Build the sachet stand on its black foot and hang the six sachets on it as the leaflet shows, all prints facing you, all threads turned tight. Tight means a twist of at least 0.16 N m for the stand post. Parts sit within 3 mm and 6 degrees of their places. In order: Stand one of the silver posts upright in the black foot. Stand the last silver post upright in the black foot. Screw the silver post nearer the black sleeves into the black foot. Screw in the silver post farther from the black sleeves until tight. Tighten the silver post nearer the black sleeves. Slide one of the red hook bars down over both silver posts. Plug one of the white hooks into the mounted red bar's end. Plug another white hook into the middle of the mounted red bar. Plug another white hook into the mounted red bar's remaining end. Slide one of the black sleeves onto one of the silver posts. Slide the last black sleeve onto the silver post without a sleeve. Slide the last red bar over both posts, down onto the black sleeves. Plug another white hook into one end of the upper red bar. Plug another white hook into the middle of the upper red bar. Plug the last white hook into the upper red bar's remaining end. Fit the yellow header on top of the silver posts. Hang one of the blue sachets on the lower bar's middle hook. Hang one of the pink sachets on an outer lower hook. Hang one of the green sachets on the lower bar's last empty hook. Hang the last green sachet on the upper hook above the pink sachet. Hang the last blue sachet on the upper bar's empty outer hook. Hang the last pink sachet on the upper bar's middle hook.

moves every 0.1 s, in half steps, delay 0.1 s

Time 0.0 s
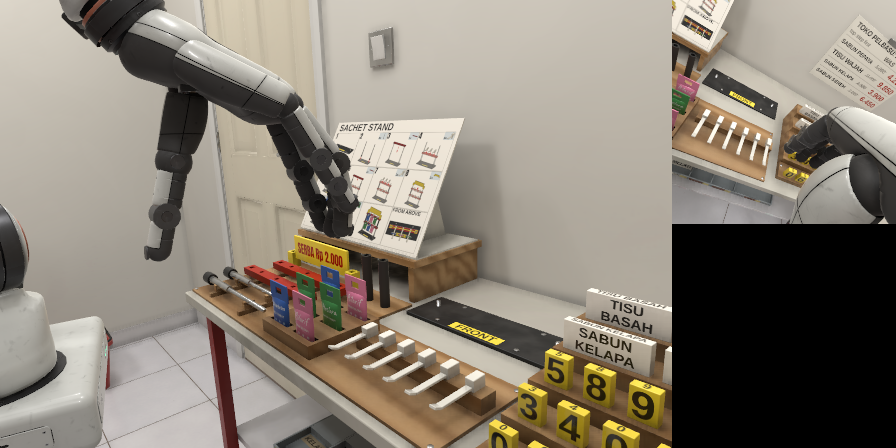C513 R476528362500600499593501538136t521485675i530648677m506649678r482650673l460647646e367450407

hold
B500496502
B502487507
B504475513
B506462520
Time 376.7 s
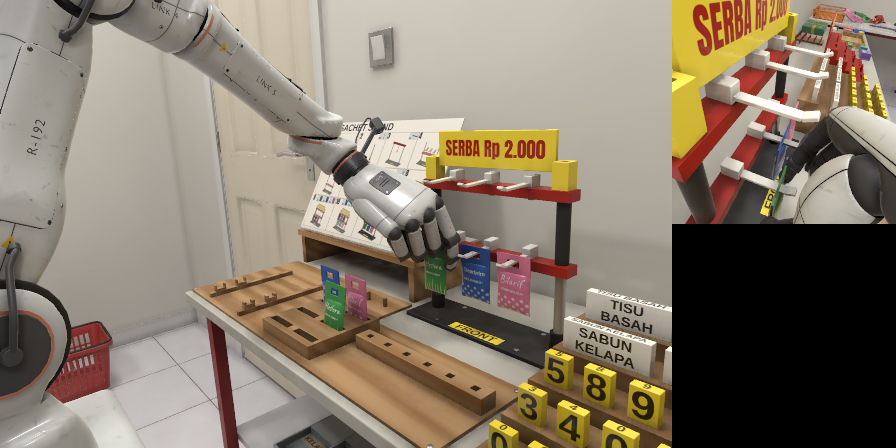C513 R539564446537589527558501419028t521533677i521601678m509564589r486561580l469559573e438464377

Rt500498500i500502500
Rt500498500i500502500
Rt500493500i500505500m500498506r500499502l500499502
Rt500494500i500505500m500497510r500497509l501497508
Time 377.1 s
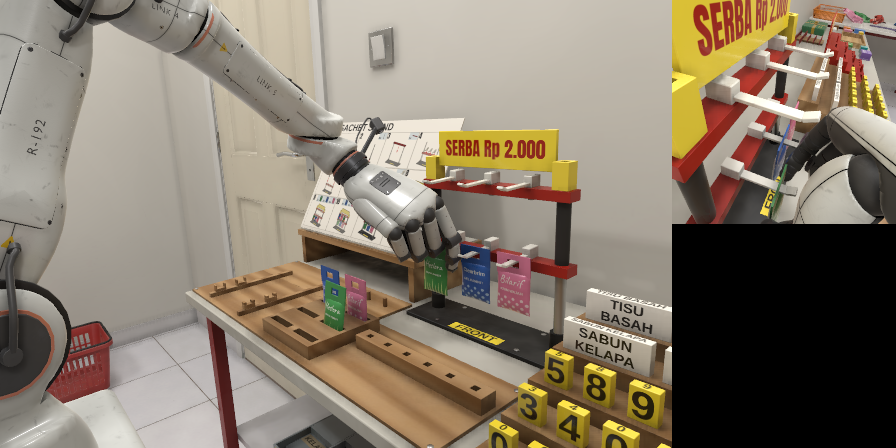C513 R539564446537589527558501419033t521530677i521604678m509564589r486561580l469559573e438464377

Rt500496500i500503500m500498511r500499507l500499506
Ri500499500m500500509r500499503l500499503
Ri500499500m500501506r500500503l500500502
hold
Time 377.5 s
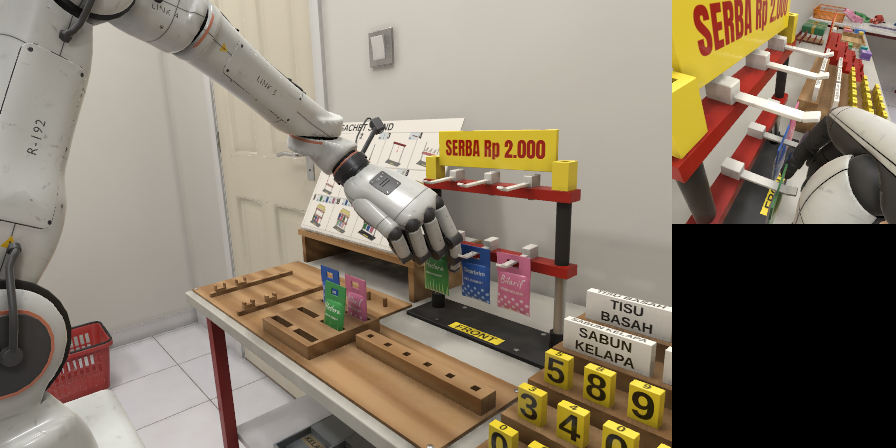C513 R539564446537589527558501419038t521525677i521608678m509561603r486559587l469557579e438464377

Rm500500502r500500503l501500502
Rr500500503l501500502
Rl501500502
R498498496502500498500r500499502l500500502
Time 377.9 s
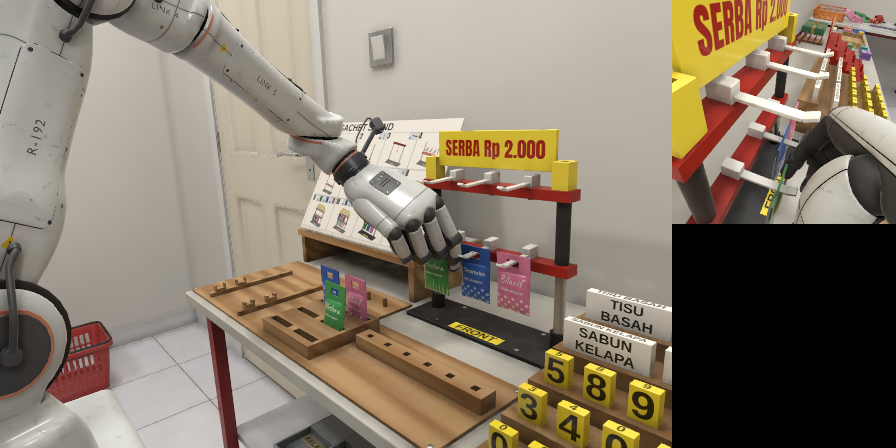C513 R539564446537589527558501419038t521525677i521607678m509562605r486558591l470556582e438464377

R494496492504500494500r500499502l500499502
R488496488506500490500
R483492485507500486500
R481488483509500486500
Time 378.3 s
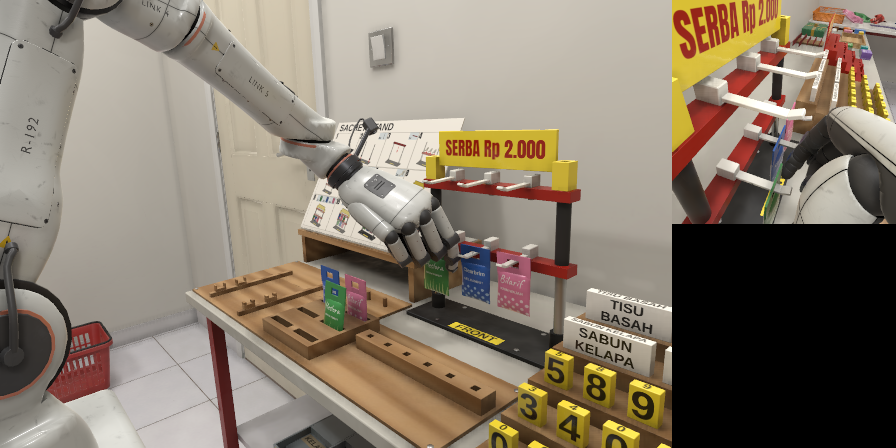C513 R538563444541586530559500419038t521525677i521607678m509562605r486557594l469555584e436463376

R485478487508500490500l501500500
R492474490504500494500
R498476496
R500484498
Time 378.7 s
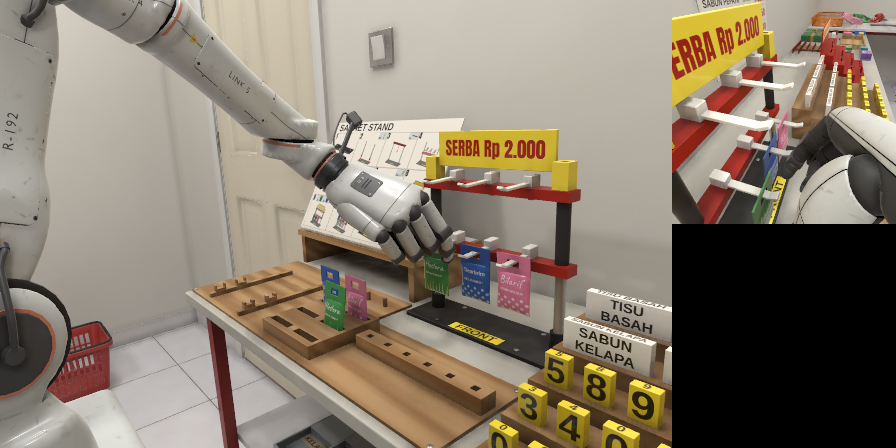C513 R535559442547581534559500419038t521525677i521607678m509562605r486557594l470555584e432461370

R500490498
hold
R500498498
hold
Rt500505500i500497500
Rt500511500i500491500
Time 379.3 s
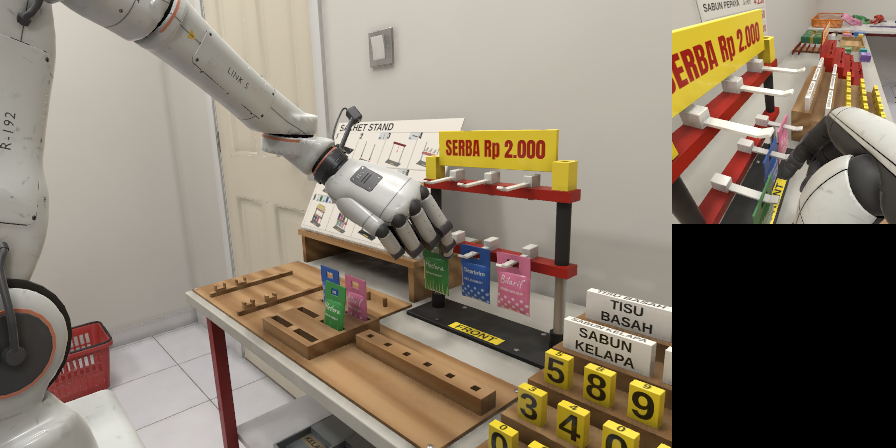C513 R535557442547582534559500419038t521525677i521607678m509562605r486557594l470555584e431460370

Rt500513500i500489500
Rt500512500i500489500
Rt500511500i500489500
Rt500500499i500499500
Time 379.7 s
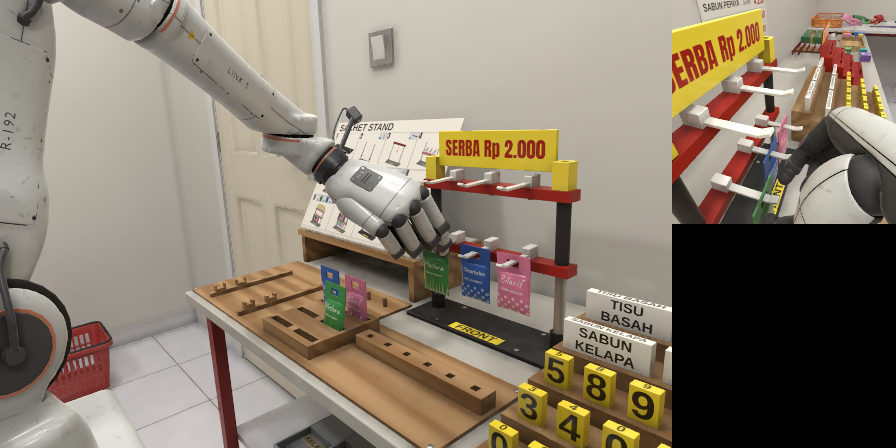C513 R535557442547582534559500419019t521539677i521597678m509562605r486557594l470555584e431460370

Rt500504499i500495499m500500498r500500498l500500498
Rt500502500i500497500m499500500r500499500l500500501
Rt500502500r500500501l500500501
Rt500498500i500500501m500500501
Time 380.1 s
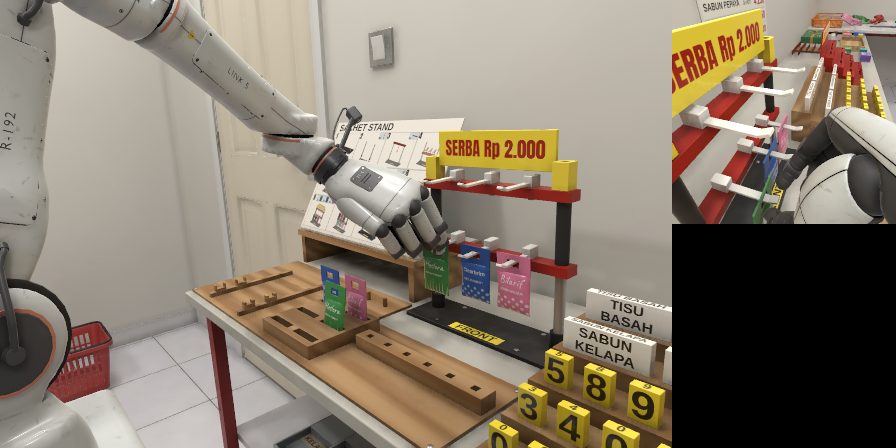C513 R535557442547582534559500419010t521544676i522590678m509562604r486557593l470555584e431460370

Rt500503499i500497499m500501500r500500499l500500499
Rt500502501i500497500m500500501r499500500l501500500
Rt500501500i501496499m499500500r500500499l501500499
Rt499498500i500501500m499500501r500500501l501500500
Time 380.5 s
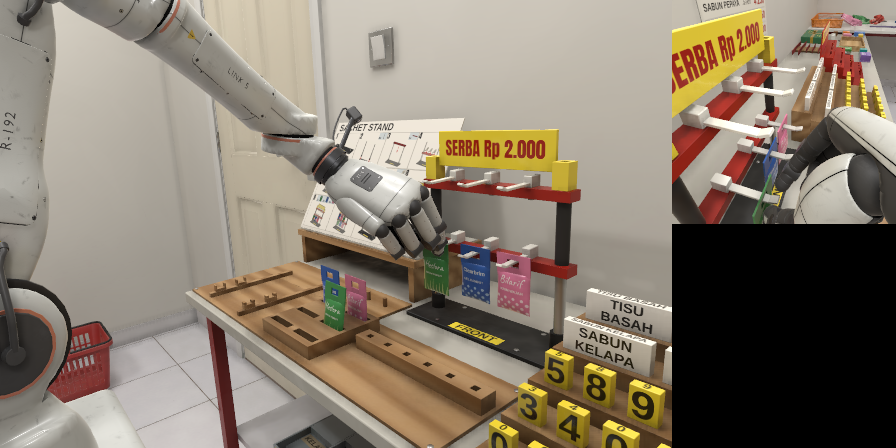C513 R535557442547582534559500419008t522546676i522587678m509562605r486557593l470555584e431460370

Rt499500500i500501500
Rt500501501i500501501
Rt500501500
R502498500
hold
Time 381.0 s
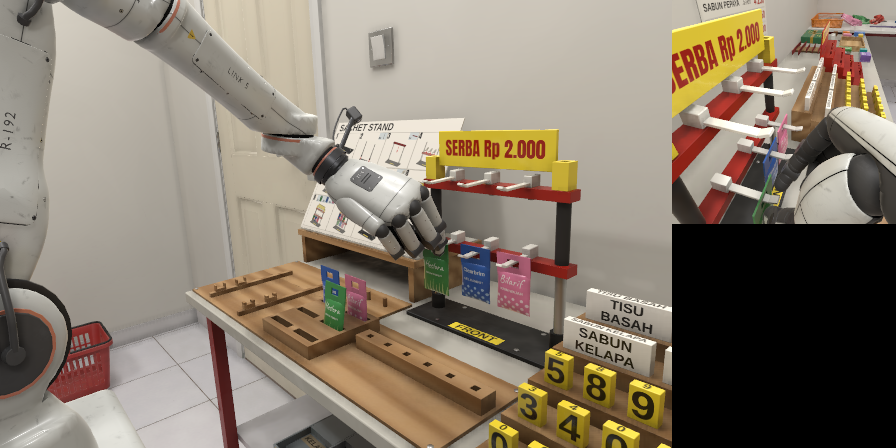C513 R535557442547582534559500419008t521546677i523588679m508562606r486557594l470555584e431460370

hold
R500498498
hold
R502498500
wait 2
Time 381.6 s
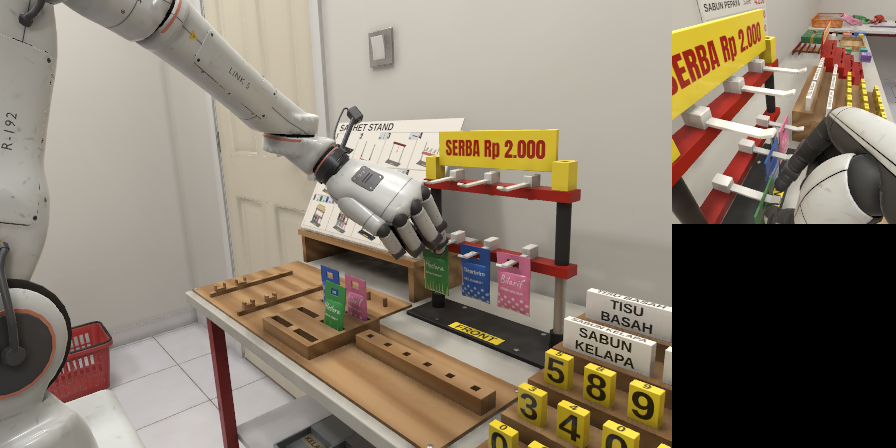C513 R536557443547582534559500419008t521546676i523587679m508562606r486557594l470555584e431460370

R502498500
R504498502
R508500504
R512500506
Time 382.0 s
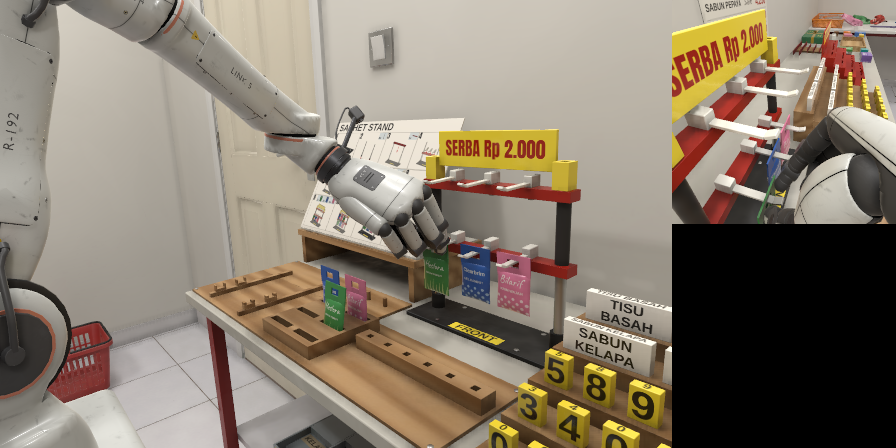C513 R537557443547582534559500419008t521546676i523587679m508562606r486557594l470555584e432461371

R514498507
R512498508
R508498506m499500500
R506498504
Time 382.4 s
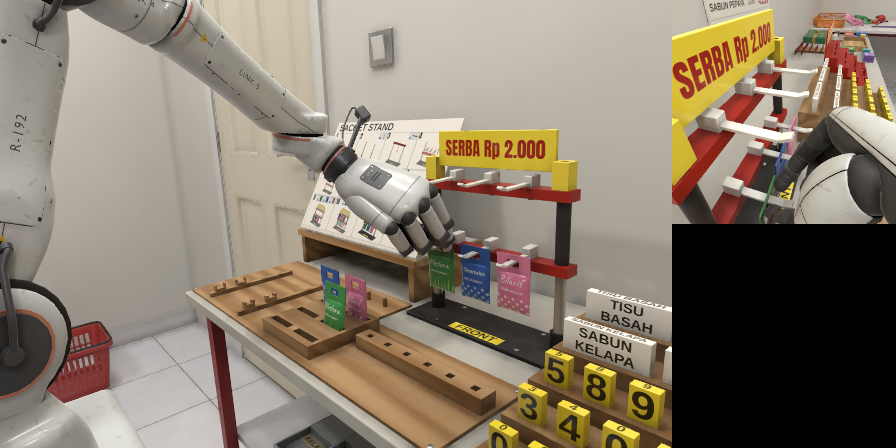C513 R539557445547582534559500419008t521546676i523587679m508562606r486557594l470555584e434462373

hold
Ri500500499m499500500
Ri501500500
hold
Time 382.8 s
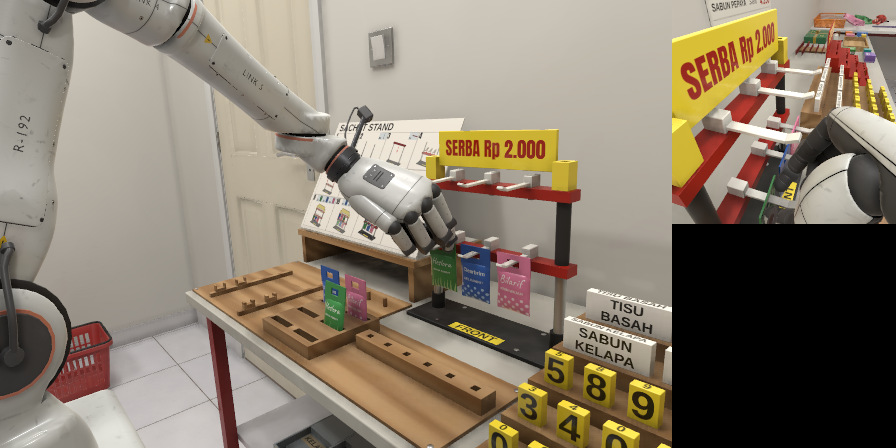C513 R540557446547582534559500419007t521546676i523587678m507562606r486557594l470555584e434462373

R496496496t500495500i499506500m500500499
R486494489t500490501i499511500
R469490479t500485500i498516500m501500499
R447484468498500502500t500484500i498516500
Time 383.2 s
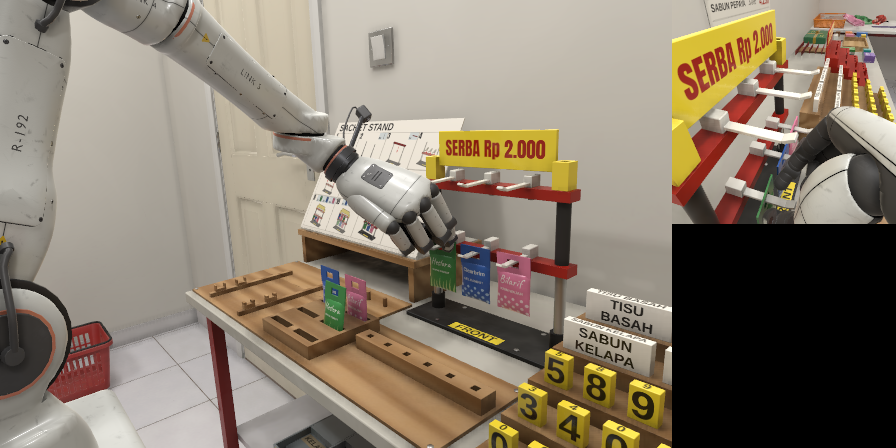C513 R539557445547582534559500419015t521541677i524591678m507562606r486557594l470555584e433461372

R427482465498500504500
R411488471496500506500i499505500
R401494480494500510500m501500500
R399498488492500512500
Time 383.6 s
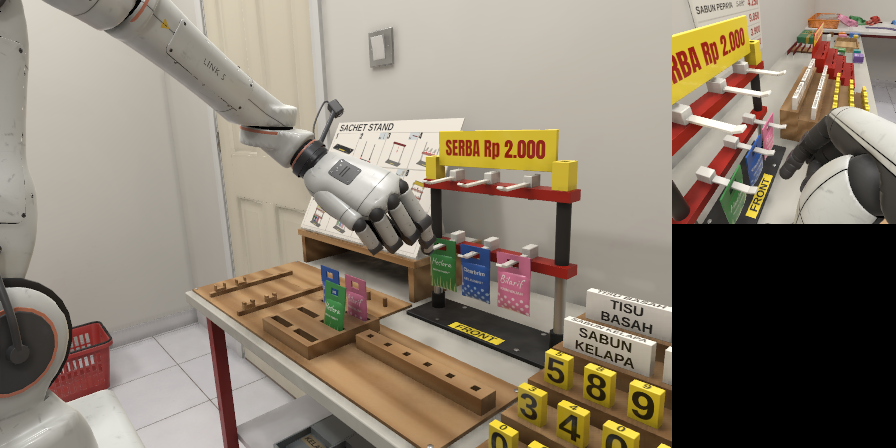C513 R524554439545583533559500419038t521525676i522607678m508562605r486557594l470555584e425458363

R396500492491500514500
R396502492491500516500
R404508492493500516500
R420518495493500514500
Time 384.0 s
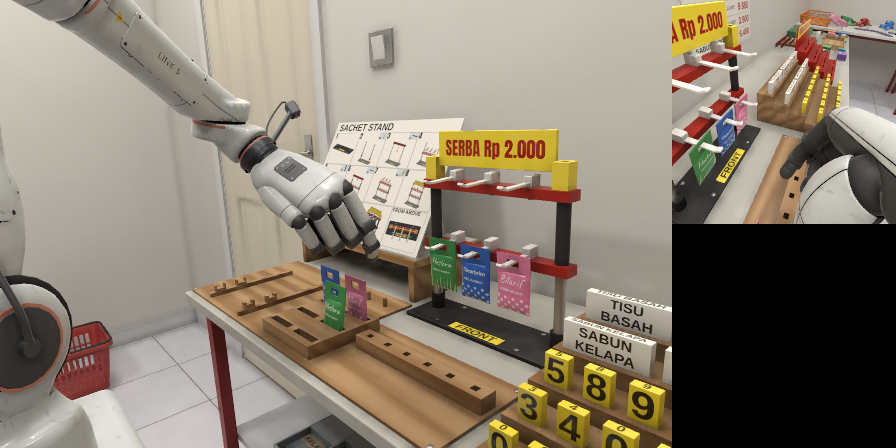C513 R502554436538588528558500419039t521525677i522608678m509562605r486557594l470555584e420457356

R444530498494500510500
R470544499
R490550498498498504500
R500540498
